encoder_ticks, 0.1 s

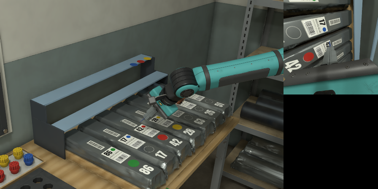R joints -24 6 97 -31 51 146, 792 223 157, 58 -19 -79, 76 -24 61, 0. Camera 509 1312 782, 25 -87 -43, -95 -30 5
1779,2120,3151,1694,2630,3705,0

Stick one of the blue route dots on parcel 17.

1717,2133,3160,1702,2655,3756,0
